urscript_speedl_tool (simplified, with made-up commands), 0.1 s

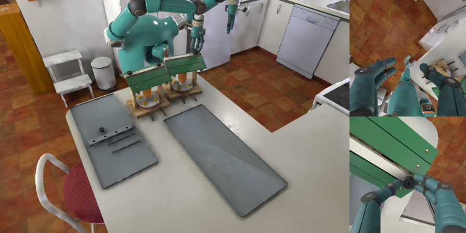R 121 610 1191, -1 100 -1, 55 1 83, 26, tips 0 -22 145, 12 20 146, -12 21 146. L 335 556 1366, 1 100 0, -29 0 -96, 50, tips 0 34 146, 12 -33 146, -12 -33 146. Base. Camera 874, 0 69 72, 100 0 0

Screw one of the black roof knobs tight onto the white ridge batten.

right: speedl(in_tool([-0.004, 0.005, -0.003, -0.01, -0.07, -2.14]), a=5)
right: rq_move(184)
right: set_thumb([0.000, 0.000, 0.000])
right: set_index([0.000, 0.000, 0.000])
right: set_middle([0.000, 0.000, 0.000])
left: speedl(in_tool([0.000, 0.000, 0.000, 0.00, 0.00, 0.00]), a=5)
left: rq_move(153)
left: set_thumb([0.000, 0.000, 0.000])
left: set_index([0.000, 0.000, 0.000])
left: set_middle([0.000, 0.000, 0.000])
set_base([0.000, 0.000, 0.00])
